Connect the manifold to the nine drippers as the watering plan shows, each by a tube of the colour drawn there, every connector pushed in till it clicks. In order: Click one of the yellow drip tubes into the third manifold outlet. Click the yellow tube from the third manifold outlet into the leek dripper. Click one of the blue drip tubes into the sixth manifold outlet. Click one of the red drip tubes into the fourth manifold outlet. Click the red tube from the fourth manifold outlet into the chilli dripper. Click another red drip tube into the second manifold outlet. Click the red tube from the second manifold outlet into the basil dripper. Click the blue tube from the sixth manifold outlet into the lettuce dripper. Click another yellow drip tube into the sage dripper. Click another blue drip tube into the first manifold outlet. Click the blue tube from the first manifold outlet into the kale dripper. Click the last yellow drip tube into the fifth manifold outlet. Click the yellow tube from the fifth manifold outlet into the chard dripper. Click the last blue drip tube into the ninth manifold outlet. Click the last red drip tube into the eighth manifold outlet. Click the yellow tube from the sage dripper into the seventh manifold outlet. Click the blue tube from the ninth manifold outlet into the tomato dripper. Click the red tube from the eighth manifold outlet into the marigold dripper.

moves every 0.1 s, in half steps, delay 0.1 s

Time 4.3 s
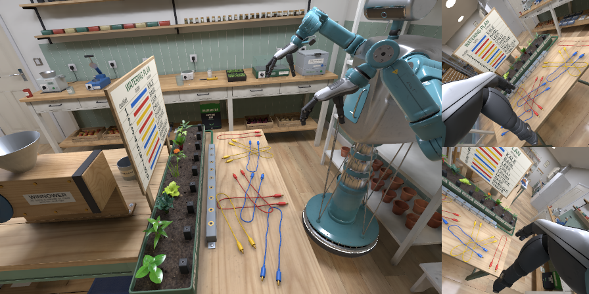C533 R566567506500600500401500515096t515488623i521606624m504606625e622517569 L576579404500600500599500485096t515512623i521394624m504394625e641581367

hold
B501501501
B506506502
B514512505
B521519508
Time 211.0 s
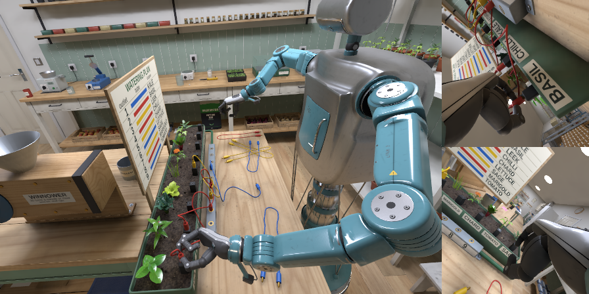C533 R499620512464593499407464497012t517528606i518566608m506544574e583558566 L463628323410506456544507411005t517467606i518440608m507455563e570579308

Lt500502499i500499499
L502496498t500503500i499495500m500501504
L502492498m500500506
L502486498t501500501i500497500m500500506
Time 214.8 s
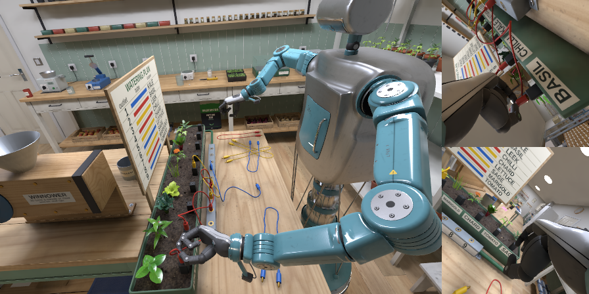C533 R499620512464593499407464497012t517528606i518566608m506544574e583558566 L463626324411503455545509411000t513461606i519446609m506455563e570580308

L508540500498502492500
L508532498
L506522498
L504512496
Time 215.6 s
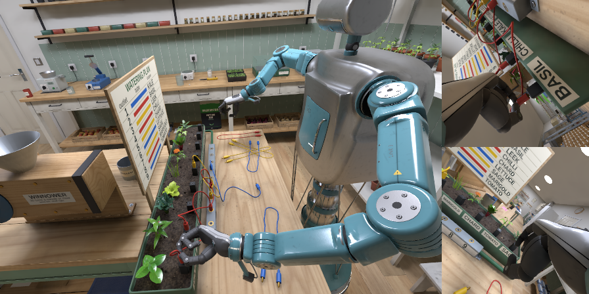C533 R499620512464593499407464497012t517528606i518566608m506544574e583558566 L463626323410506456544507411000t515461606i519447609m506455563e572578307

hold
Lt505478485i505522483
L502510500t506476482i506523480
L502516500i506524480
L504522502
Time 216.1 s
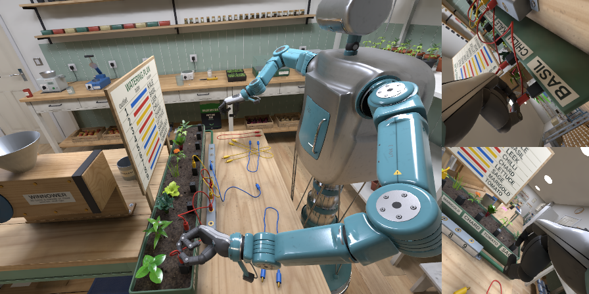C533 R499619512464593499407464497012t517528606i518566608m506544574e583558566 L463626323410505456544507411000t515461606i519447609m506455563e571578307

L506528502
L508534502
L508540502
L510546500
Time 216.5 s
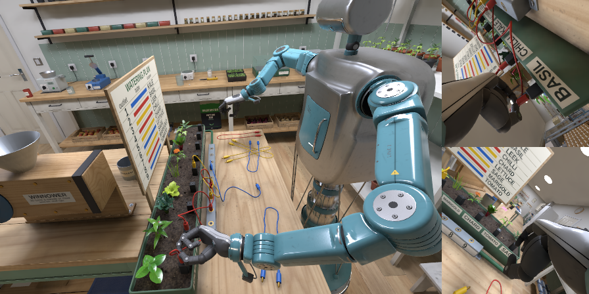C533 R499619512464593499407464497012t517528606i518566608m506544574e583558566 L463626324410503456544508411000t514460607i519446610m506455563e571579307

L512550500
L512550500t508476482i506525478
hold
hold
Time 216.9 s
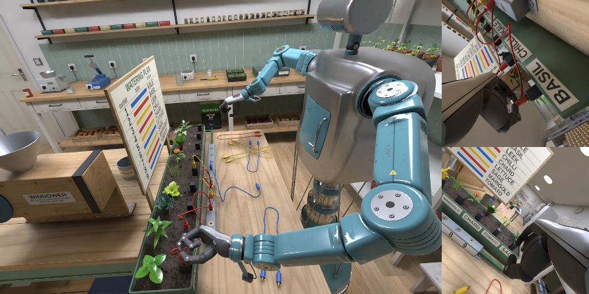C533 R499620512464593499407464497012t517528606i518566608m506544574e583558566 L463627324410502456544509411000t512460606i518445610m506455563e570580308

L506522496498500496500
L502500494500500500500
L502496492500500502500t508483488i505519484m500500502
L502498496t504496496i501505493m500501504
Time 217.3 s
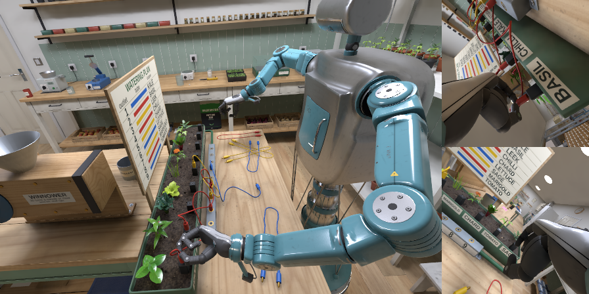C533 R499620512464593499407464497012t517528606i518566608m506544574e583558566 L463626323410502456544510411000t514460607i519446610m506455563e571580307

Lt503506501i500494498m500503508
Lt502507501i499493499m500501509
L500502500t502507501i499493500m500500506
Lt501503499i500497500m500499503
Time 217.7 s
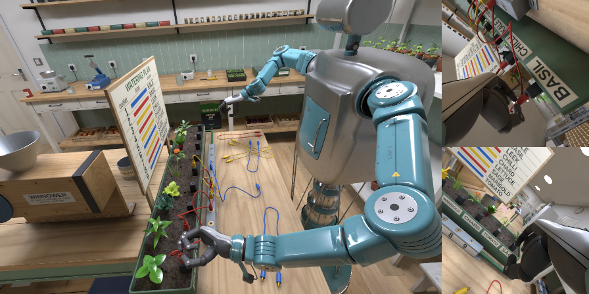C533 R499619512464593499407464497012t517528606i518566608m506544574e583558566 L463626323410502456544509411003t517467607i518439608m506457573e572580307

Lt500501499m500500502
L500500500498500500500t500503500i500498500m500500501
L500500500492500492500
L500500498487500485500t500502500
L500498498488500490500
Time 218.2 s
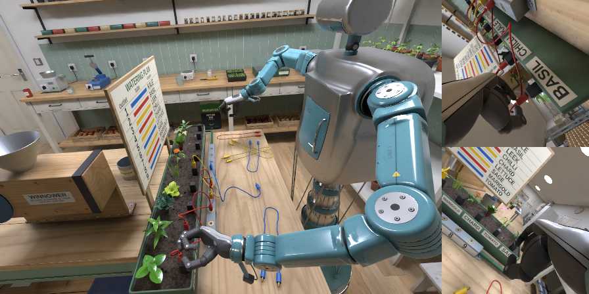C533 R499619512464593499407464497012t517528606i518566608m506544574e583558566 L464626323410503456544506411008t518470606i518437608m506457574e572579307

hold
hold
Lt500498500i500503500
L500500498t500498499i500502499
Lt501492497i501507497m500500498
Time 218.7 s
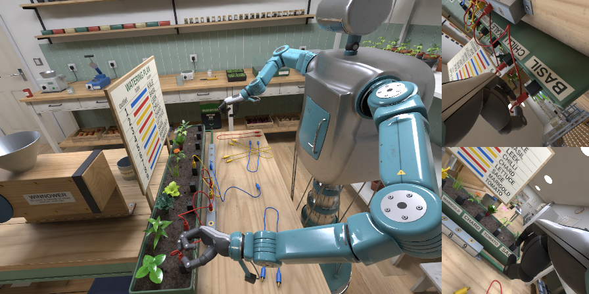C533 R499619512464593499407464497012t517528606i518566608m506544574e583558566 L464626323411505455545499410008t518470606i518437608m506457574e573578306

Lt500496500i500504500m500499500
Li500503501m500500501
Lt499500502i499498502
Lt500499501
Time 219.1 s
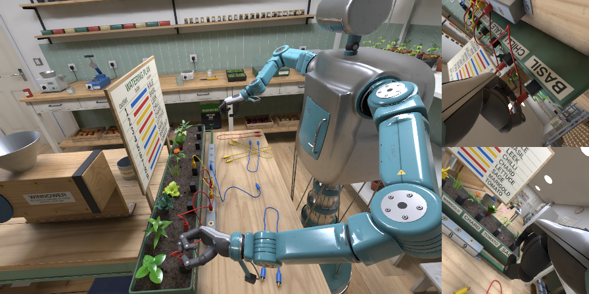C533 R499619512464593499407464497012t517528606i518566608m506544574e583558566 L464626323411505455545500411001t518465606i518442607m506456574e573578306

Lt500498500i500498500
Lt500497500
Lt500497500
hold
Lt500498500
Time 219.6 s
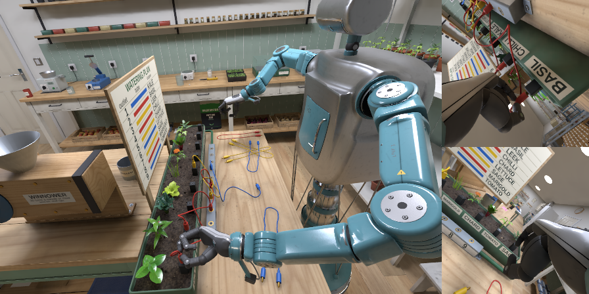C533 R499619512464593499407464497012t517528606i518566608m506544574e583558566 L464626323411505455545500411000t518462606i518440608m506457574e573578306

Lt500501499i500502499
Lt501495495i501508496m500500497
Lt501493495i501509496
Lt501495497i501506497m500500497
